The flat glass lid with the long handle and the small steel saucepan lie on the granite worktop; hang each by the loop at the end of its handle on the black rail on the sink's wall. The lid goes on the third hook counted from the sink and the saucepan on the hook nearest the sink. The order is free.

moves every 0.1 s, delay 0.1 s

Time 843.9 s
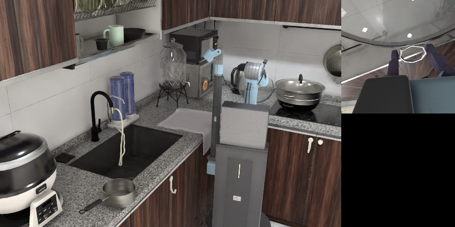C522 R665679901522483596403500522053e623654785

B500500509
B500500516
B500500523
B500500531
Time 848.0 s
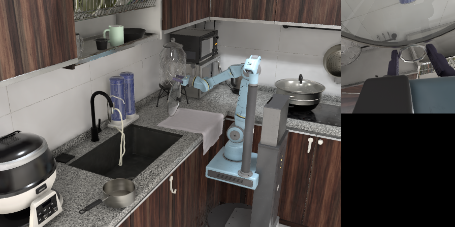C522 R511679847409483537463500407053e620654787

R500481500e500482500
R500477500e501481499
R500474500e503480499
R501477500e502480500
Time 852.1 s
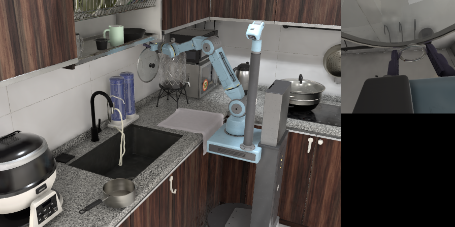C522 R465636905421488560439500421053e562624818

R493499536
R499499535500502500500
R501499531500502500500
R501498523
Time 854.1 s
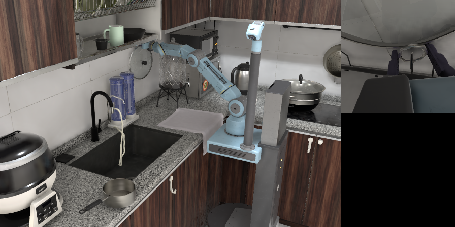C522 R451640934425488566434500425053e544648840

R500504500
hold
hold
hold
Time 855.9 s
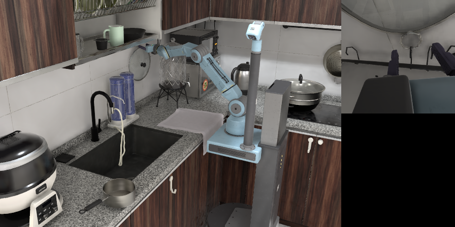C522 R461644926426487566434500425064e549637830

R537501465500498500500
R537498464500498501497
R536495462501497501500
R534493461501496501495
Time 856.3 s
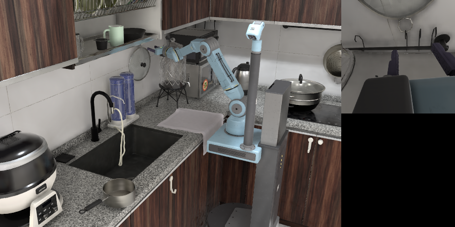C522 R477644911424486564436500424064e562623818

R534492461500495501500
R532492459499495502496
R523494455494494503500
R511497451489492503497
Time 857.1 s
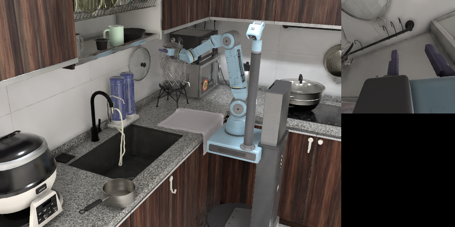C522 R489642873414494550452475416052e590611801

R469512456474492500500
R472512455474493499497
R475512453475495498500
R478512452476496497500
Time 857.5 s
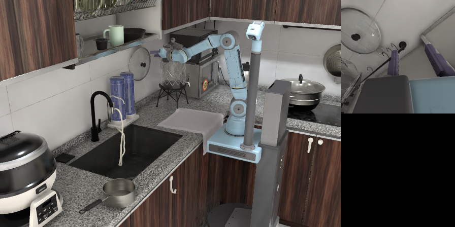C522 R474648854409512539462442428050e588611799

R481514449476496496500
R483514449476496495500
R487513448477497494500
R491513449478499493500
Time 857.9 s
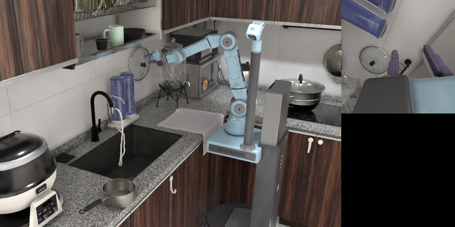C522 R465653832408529526462421451049e586611797

R495513449480499492500
R497513451481500492500
R500513451482501491500
R503513448482501490500
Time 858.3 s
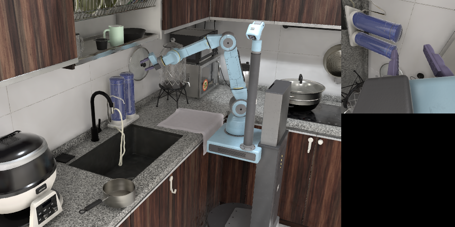C522 R462659810412545513453415478049e584611793

R506513448482502489500
R509513449482503489500
R513513448483503488500
R516513449485504487500
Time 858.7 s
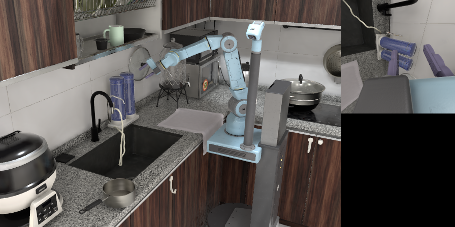C522 R464665787420560501440420503049e584612787

R519513450486505486500
R522512450487505486500
R525511453488506485500
R528511454489506485500
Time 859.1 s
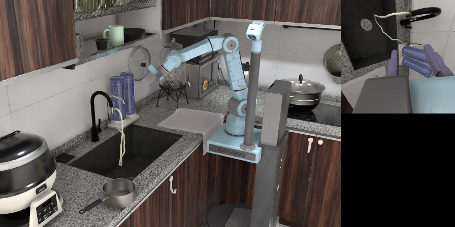C522 R472671765434574491426437523049e584612782

R530511456490507485500
R533510458492508484500
R537510459493508484500
R538510461495508484500
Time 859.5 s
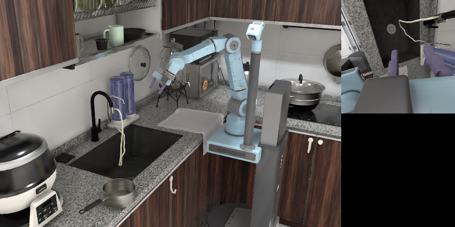C522 R486675745451586485418460540049e586612779

R540508464496509484500
R542507466497510484500
R544507469499510484500
R542506473500509485500
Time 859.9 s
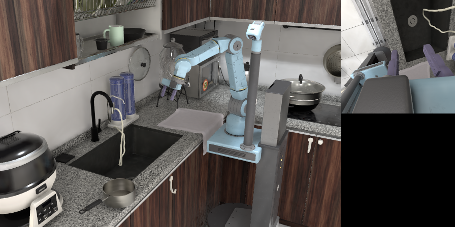C522 R503679729471594484418484554049e588612776

R535505478500507487500
R525503485500505491500
R514502491500503495500
hold
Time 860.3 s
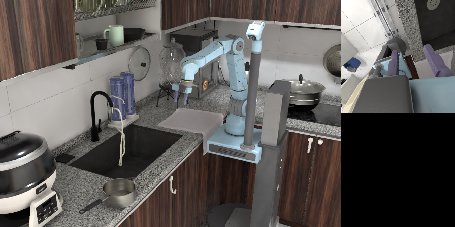C522 R519681719487598487423499564049e589612773

hold
hold
R500500500
B500502500
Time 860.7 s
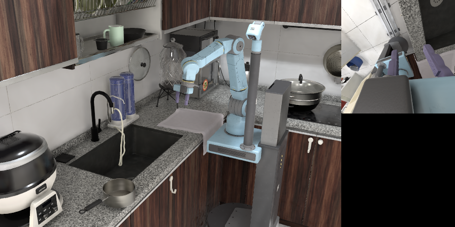C522 R520681718489598487423500564049e589612773

B500509500
B500518500
B500526500
B501534500
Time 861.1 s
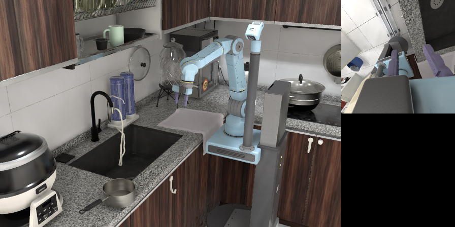C522 R518681713489598486423500564049e587612770

B501542500
B500549501
B500553501
B500559500
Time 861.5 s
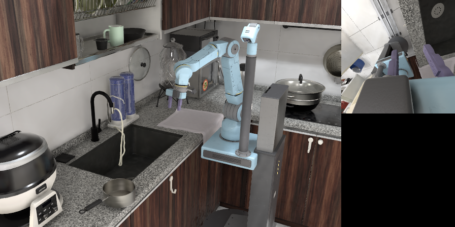C522 R509681696489598487423500564049e579612754

B500562500
B500565501
B500565501
B501567500
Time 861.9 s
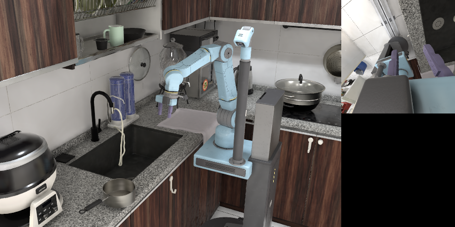C522 R496681672489598487423500564049e566612730

B501566500
B500565500
B500562501
B500558501
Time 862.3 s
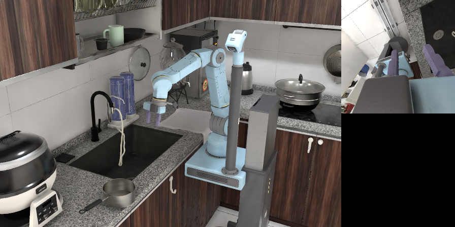C522 R482681646489598487423500564049e552612705

B500552500
B501545500
B501540500
B500532500
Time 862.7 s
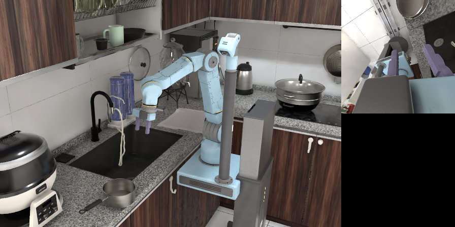C522 R471681626489598487423500564049e541612684

B500524500
B500515500
hold
hold
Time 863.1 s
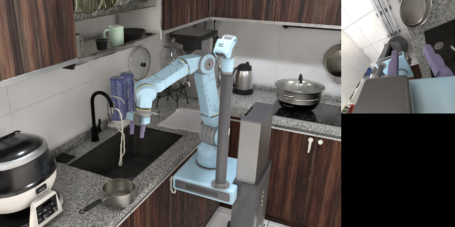C522 R467682618489598487423500564049e536612674

hold
hold
hold
hold
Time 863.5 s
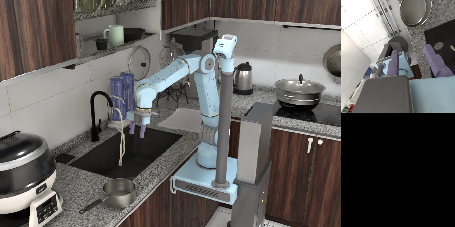C522 R467681618489598487423500564049e536612674

R494506496
R486513490
R477520484
R471525479
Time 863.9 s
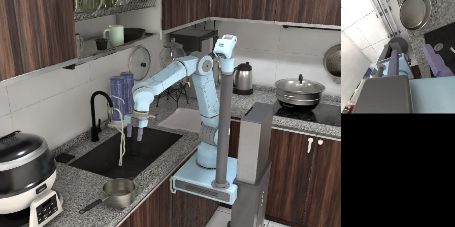C522 R463685616489598487423500564049e533613671

R468529477
R467530477
R467530477
R466530476
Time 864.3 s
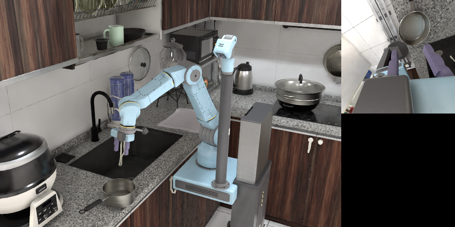C522 R449698606489599487423500564049e519621659

R466531475
R467530476
R467529477
R470526479
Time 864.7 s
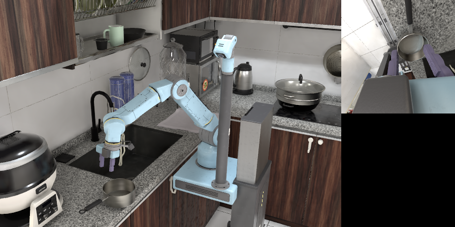C522 R434712595489599487423500564049e504634648

R478520484
R485513490
R492506495
hold
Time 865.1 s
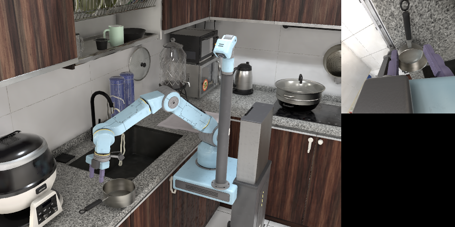C522 R425719589489599487423500564049e495645641

hold
hold
R499510501
R498522503
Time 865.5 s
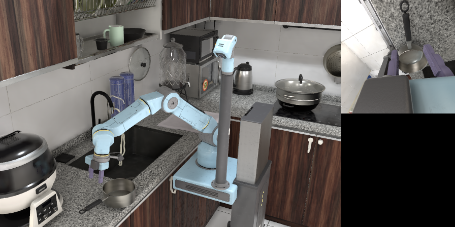C522 R425720589489598486423500564049e494646641

R497536506e494510495
R497544507500499500500
R497547507
R496545507
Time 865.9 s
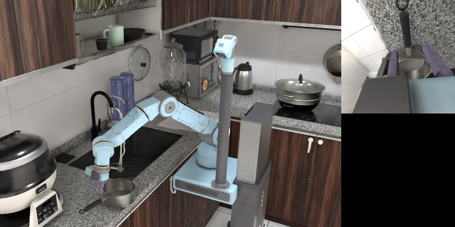C522 R423736591489598486422500563049e491650639

R497538504
R498530502
R498521502
R498515503
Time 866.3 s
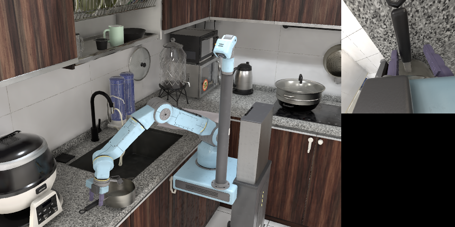C522 R422752593489598486423500563049e486658638

R499508502
hold
hold
R500500499500500500460
R500500499500500500460
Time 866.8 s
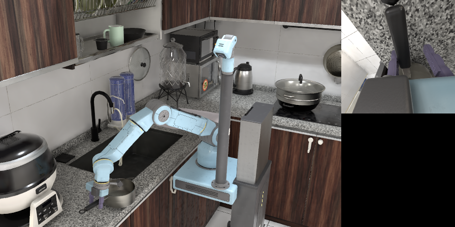C522 R422755594489598486423500563049e485660638

R500500500500500500460
R500500500500500500460
R500500500500500500470
hold
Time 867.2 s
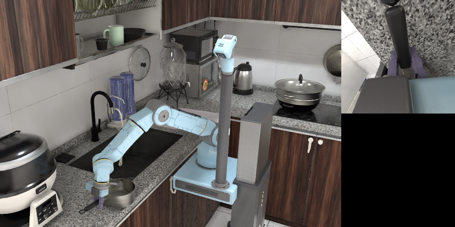C522 R422755594489598486423500563021e485660638

hold
hold
R500495500498500502500
R500491501496500503500
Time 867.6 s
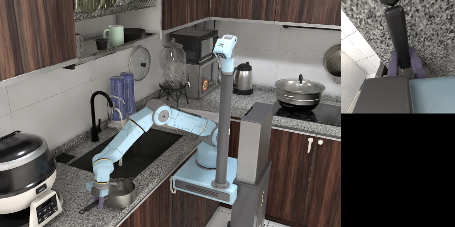C522 R422755594489598486423500563021e485660638

R501487501494500504500
R501486501494500505500
R501484501494500505500
R501484501494500505500
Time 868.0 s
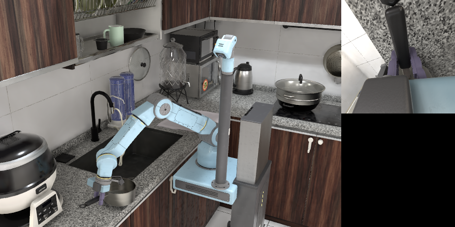C522 R422750594482596477422500563022e486654642

R501483502493500506500
R501482502492500507500
R501481502491500507500
R502481502491500507500
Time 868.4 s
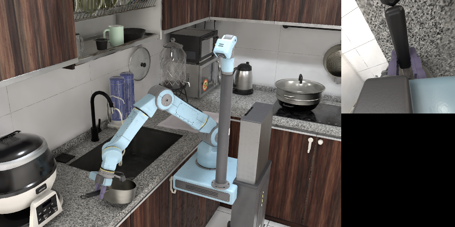C522 R422742595472590466423500563022e488646649

R502480503490500508500
R502478502489500508500
R502477502488500509500
R502475504488500510500
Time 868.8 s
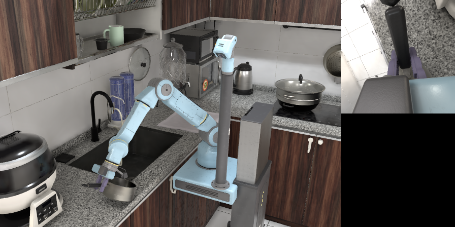C522 R423733595461579452423500564022e488640661

R501470510489500509500
R498465517491501507500
R495462527494502505500
R492462534498503502500
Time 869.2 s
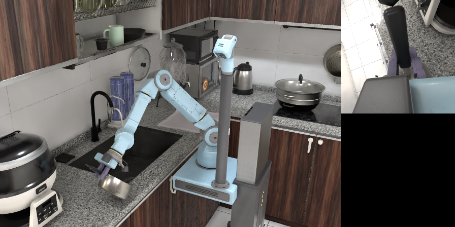C522 R423720601451564442424500565022e487635678

R490462538500503500500
R491462538500503500500
R492463538499505501500
R493463539499507501500
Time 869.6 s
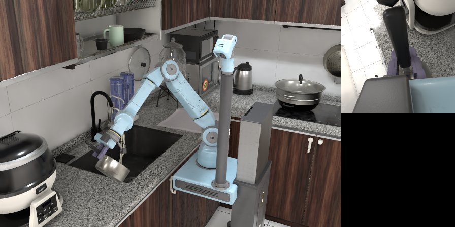C522 R419703618447563443427500569022e495628692

R494464541499509501500
R495465544500511501500
R496467544500513501500
R497467543499514502500
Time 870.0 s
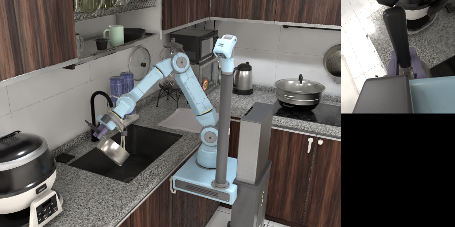C522 R417687636438561451438500579022e508620700

R498468545499514502500
R500469547500515501500
R503471548500516501500
R505473548500516502500
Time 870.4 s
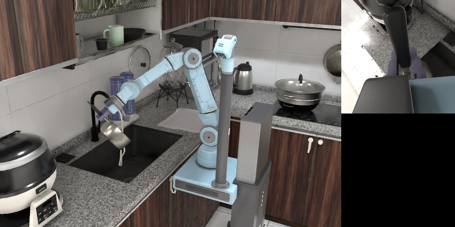C522 R416674656427559466458500591021e523614699

R506475550500516502500
R508476550500516502500
R512478552500518502500
R515481552500518502500
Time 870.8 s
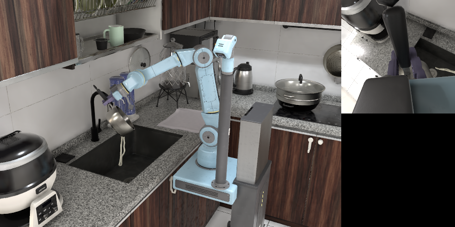C522 R420663678419556485481500598021e537610695

R517483551500518502500
R518486551500519501500
R520489548500518501500
R521492545501518502500
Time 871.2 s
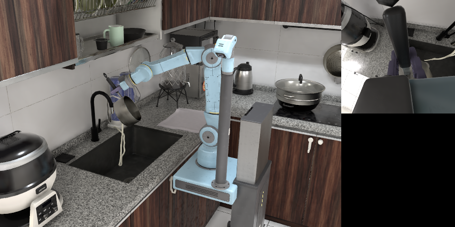C522 R428656700416554508510500600021e548609691

R520495538501516502500
R517496530501513501500
R512498522500509500500
R508498514500506500500
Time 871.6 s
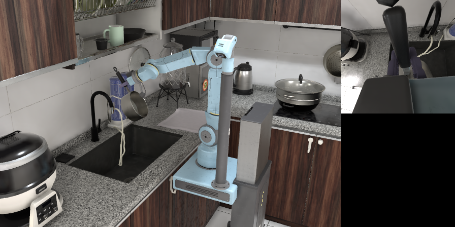C522 R436654716419552527531499595021e555609686

R504499508
hold
R500500500
hold
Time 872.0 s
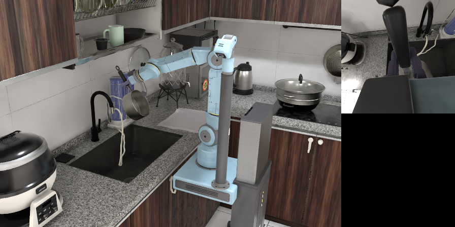C522 R437654719420552530535500594021e556609684

B500499500
B500495500
B500488500
B500479500
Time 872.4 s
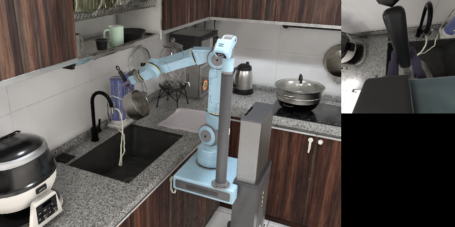C522 R438654720420552530535500594021e556609685

B500471500
B500462500
B499455500
B499450500
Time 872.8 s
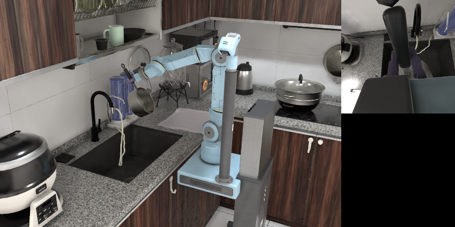C522 R444654732420552530535500594021e562609696

B500444501
B500439501
B499436500
B499435500
